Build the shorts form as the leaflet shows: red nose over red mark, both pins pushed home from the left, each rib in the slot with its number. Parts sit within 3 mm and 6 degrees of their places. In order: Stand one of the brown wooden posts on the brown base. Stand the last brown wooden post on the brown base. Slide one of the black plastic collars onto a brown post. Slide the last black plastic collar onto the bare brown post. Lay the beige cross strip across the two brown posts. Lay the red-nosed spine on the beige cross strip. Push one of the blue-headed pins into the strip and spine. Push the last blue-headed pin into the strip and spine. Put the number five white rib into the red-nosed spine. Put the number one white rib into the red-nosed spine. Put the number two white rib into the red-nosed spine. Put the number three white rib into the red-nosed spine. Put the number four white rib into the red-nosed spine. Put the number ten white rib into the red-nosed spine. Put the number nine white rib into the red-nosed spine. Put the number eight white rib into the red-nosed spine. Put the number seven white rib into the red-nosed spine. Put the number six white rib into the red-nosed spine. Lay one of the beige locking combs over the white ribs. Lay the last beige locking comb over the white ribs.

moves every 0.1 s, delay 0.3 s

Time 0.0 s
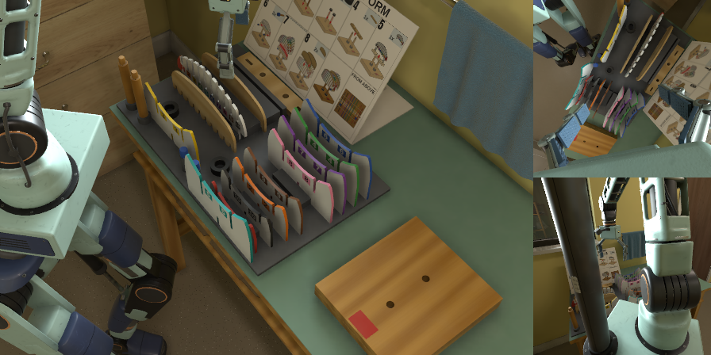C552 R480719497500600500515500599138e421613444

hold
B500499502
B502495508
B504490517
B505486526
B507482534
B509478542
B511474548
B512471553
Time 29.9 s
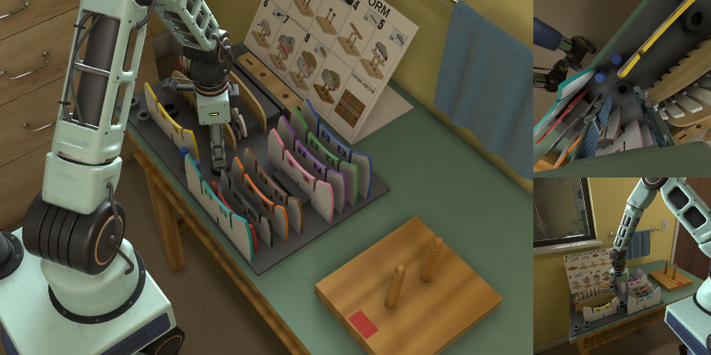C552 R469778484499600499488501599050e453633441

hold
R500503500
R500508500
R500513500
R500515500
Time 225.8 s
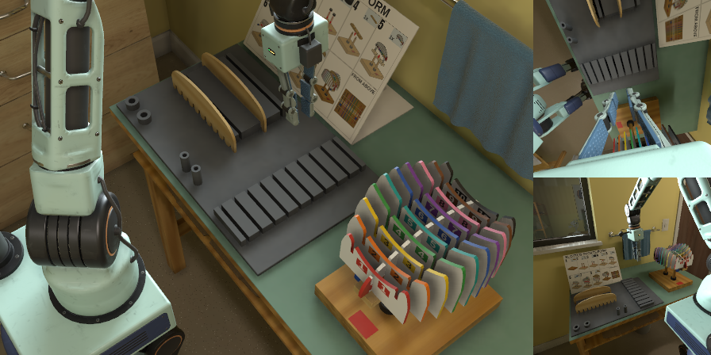C552 R508728468506599491580500560022e439621427

R465516539502500501500
R465516540503500501500
R465516539
R466515539502500502500
R465516540502500502500
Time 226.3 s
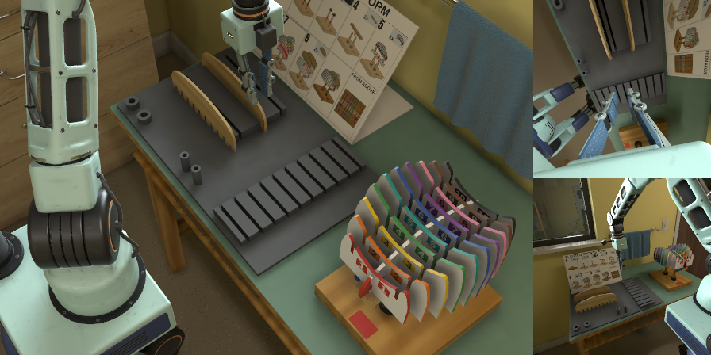C552 R489737488504600494580501560022e433626436

R466516539502500501500
R465516539502500501500
R465516539503500501500
R468518537503500501500e488521518
R470520533e489523518
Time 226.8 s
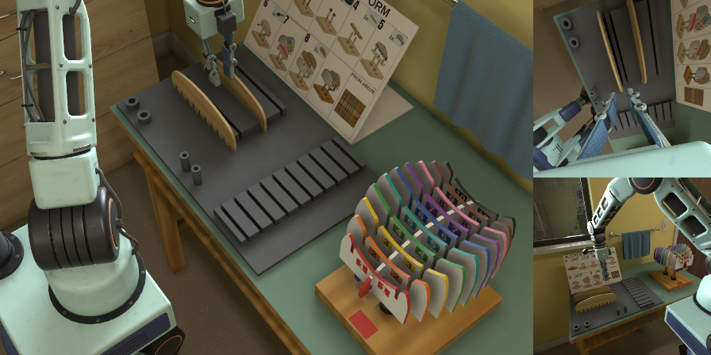C552 R469746510501600496580501560022e427634445

R478525525502500501500e493521516
R486528515
R494523507501500501500
R498515503
R500507500
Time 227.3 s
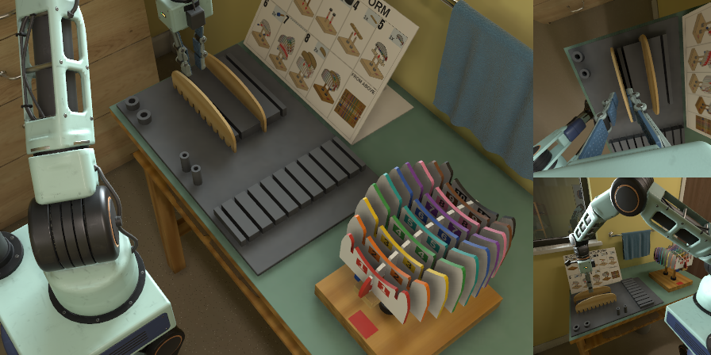C552 R453757526500600499580501560022e421646455

hold
R501500500
hold
hold
hold
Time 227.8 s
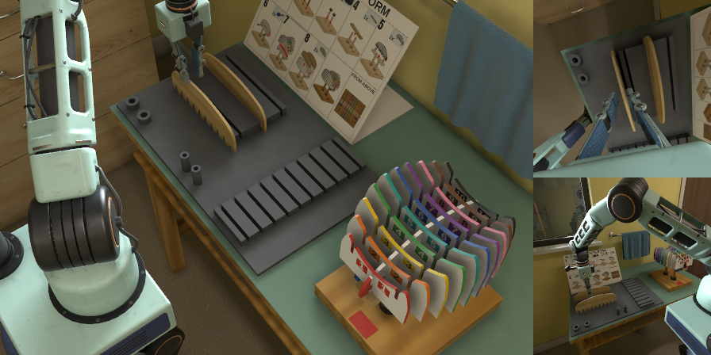C552 R452763527499600499580501560022e421650458

R500503500
R500507500
R500513500
R500516500
R500514500
R500509500
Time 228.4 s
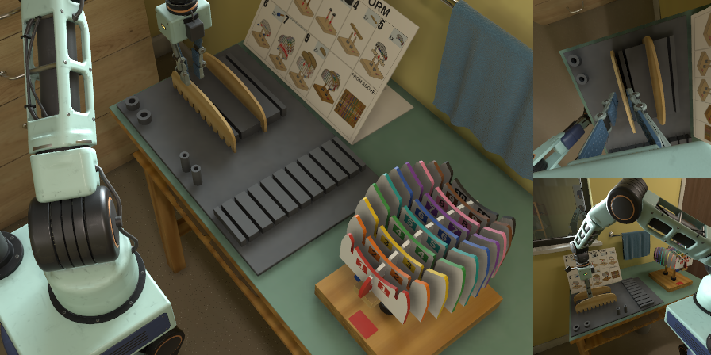C552 R452765527499600499580501560022e421651459

R499505500
hold
hold
R500500500500500500478
hold
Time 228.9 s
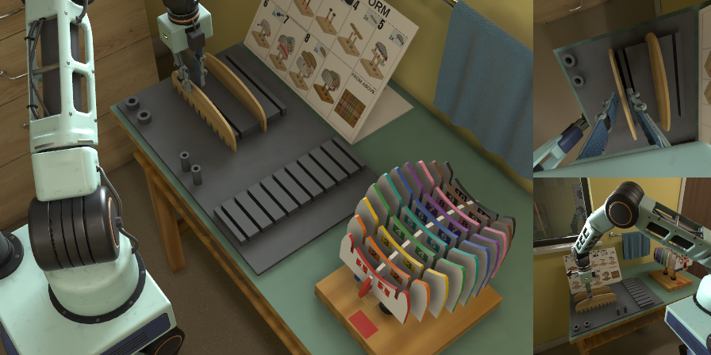C552 R452771527499600499580501560022e421654460

hold
hold
hold
hold
hold
hold
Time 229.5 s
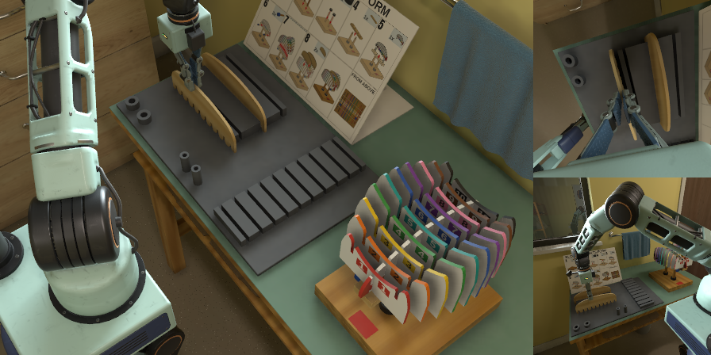C552 R452771527499600499580501560006e421654461

R500494500
R500486500
R501476499
R502467497
R506458493500502500500
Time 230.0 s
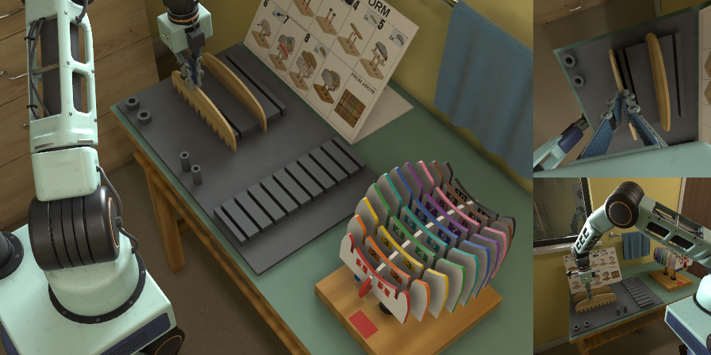C552 R452770527499600499580501560005e421654460

R511453489500504500500
R517453482500506500500
R521456477499508500500
R526462471499510500500
R531469467499512500500
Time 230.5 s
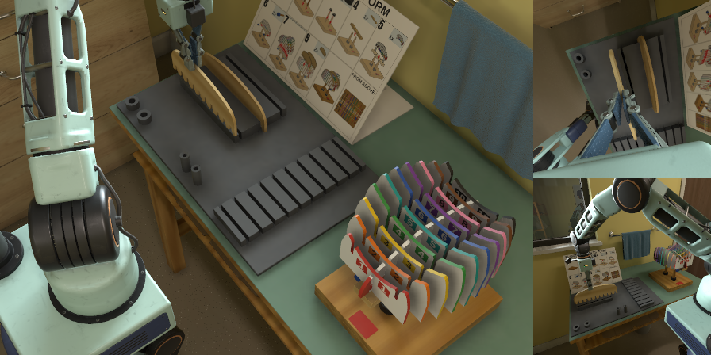C552 R455751525499600500582501558005e421643453

R533476464499513500500
R534479463499513500500e508485482
R535481463499513500500e508487483
R535482463499513500500e509488483
R535482463500513500500e510488483
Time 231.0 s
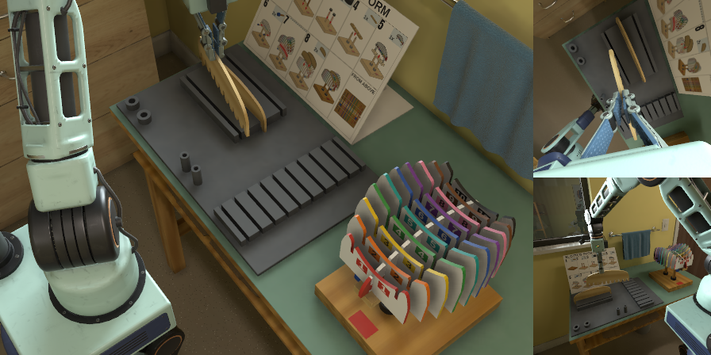C552 R470732509499600500591501541005e426630440

R535481462500513500500
R535481462499513500500
R535482462499513500500
R534482462499513500500
R535481462499513500500
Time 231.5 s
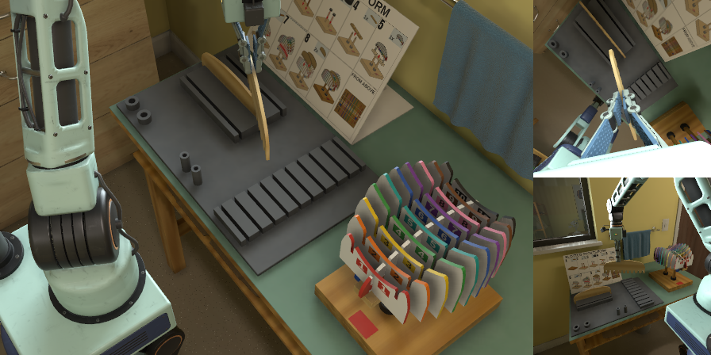C552 R490721489499600501599501517005e431622430

R535481463500513500500
R536482462500513500500
R535482461499513500500
R535481463499513499500
R535481463499513499500e515503502
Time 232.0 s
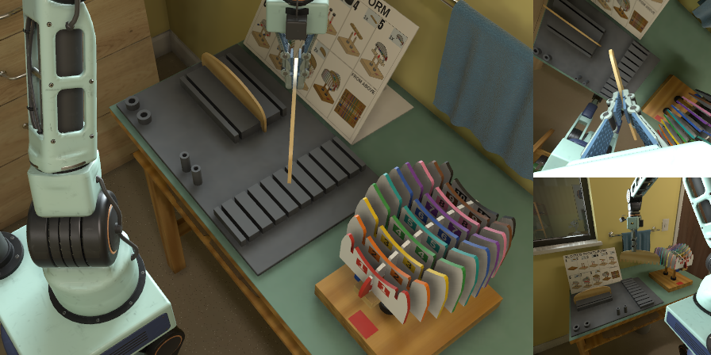C552 R509711469498600501600502492005e438619423

R535482462500513500500
R536482462500513500500
R536481462499513499500
R535481463499513499500
R535482462500514500500
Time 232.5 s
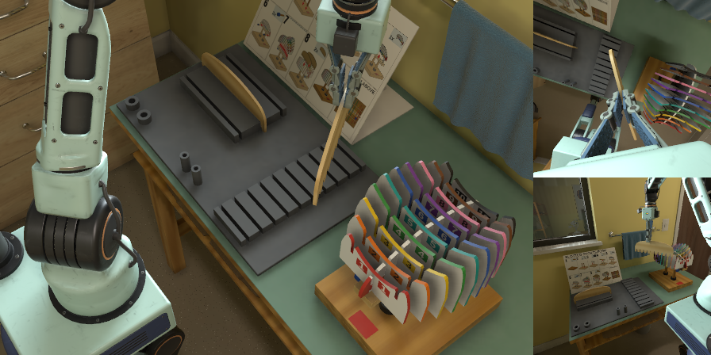C552 R529701448498600501595502468005e447620422

R535482461500514500500
R536482462500513499500
R535481463499513499500
R535483463499513500500
R535489463500513500500
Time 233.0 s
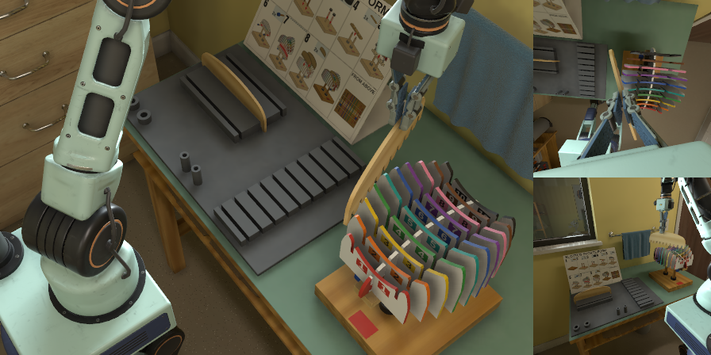C552 R549691428498600501583502445005e462624422

R534497465500512499500
R528510471500510499500
R521522478500508499500
R513530486500505499500e510511503
R507531493
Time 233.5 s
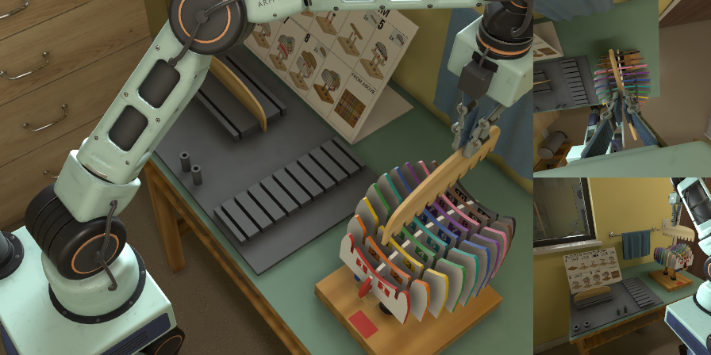C552 R568684408498600501568502426005e484634415

R503525498499501499500
R501515499
R499507500
R500502500
hold
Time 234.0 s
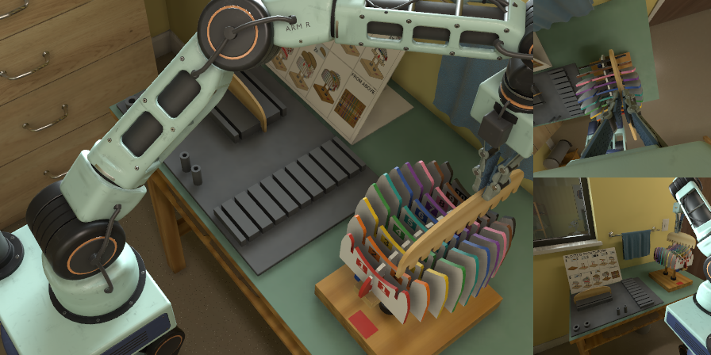C552 R576698401499600501561501421005e490639415

hold
R500504500500500501500
R500508500
R500510500
R499510500
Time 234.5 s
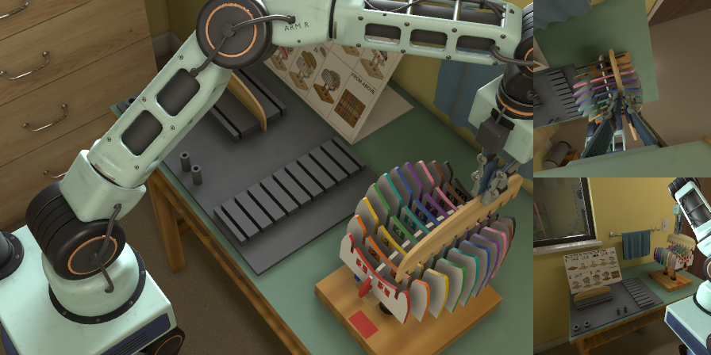C552 R575700401500600501561501421005e490639416

R500512500
R500516500
R500520500
R500521500
R500521500
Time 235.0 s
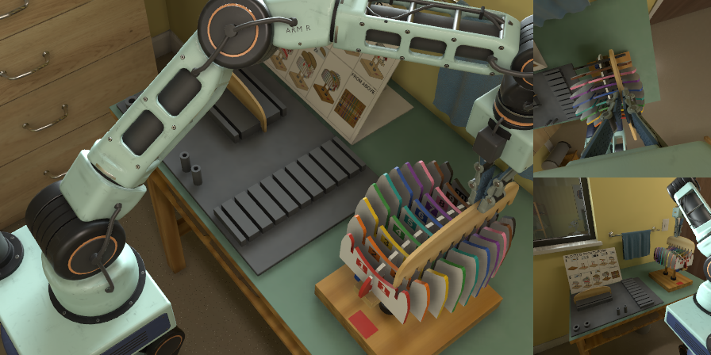C552 R575705401499600501561501421005e490640417

R500519500
R500515500
R500512500
R500511501
R500510500
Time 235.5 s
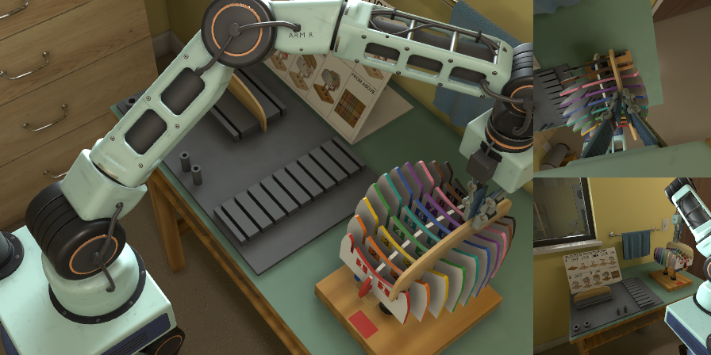C552 R575716401499600501561501421005e490642419

R500506500
hold
hold
R500500500500500500510
R500500500500500500504
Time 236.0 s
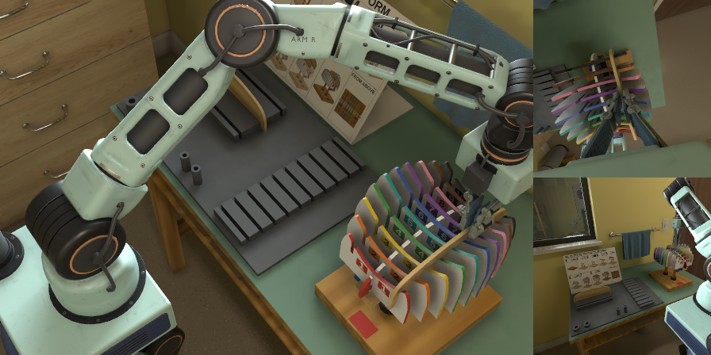C552 R576722401499600501561501421005e491643420

R500499500
R500494500
R500488500
R499478501
R497470503500499500500
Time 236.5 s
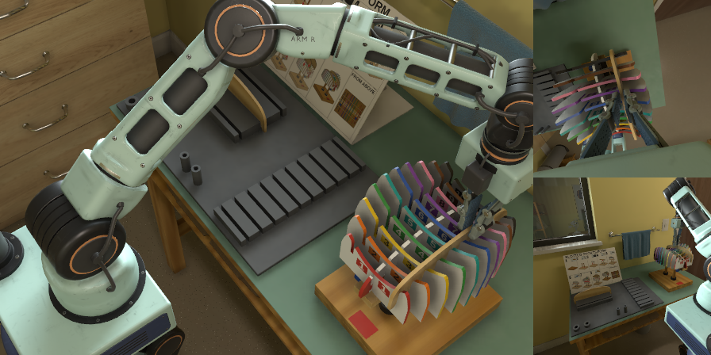C552 R575722401499600501561501421010e491643420

R493469509500497500500
R488473517500495500512
R481485527500492500500e479488513
R475497535500489500500
R471506541500487501500
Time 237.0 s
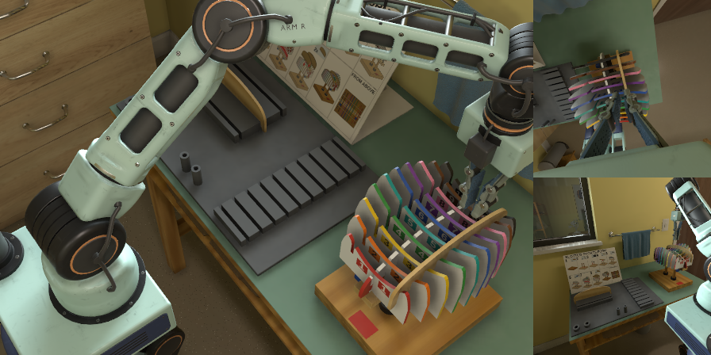C552 R573708404499600501563501423010e488639419

R470511542500487501500
R469513543500486500500
R468514543500486500500
R468514543500487501500
R470514543500487501500
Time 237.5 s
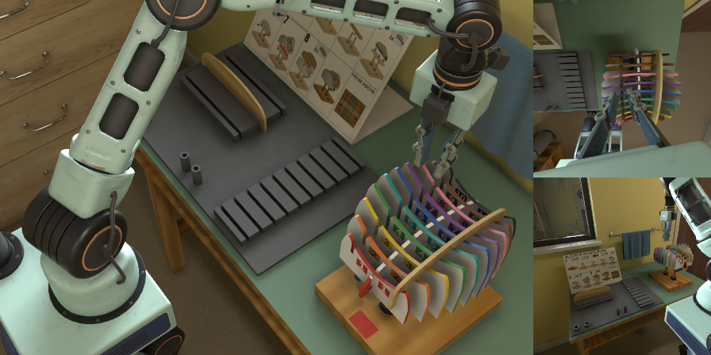C552 R558709424499600501579501438022e473632426

R470513543500486500500
R469513543500487500500
R468513544500487501500e480500510
R470513543500487501500e482502510
R470514543501486501500e483502509
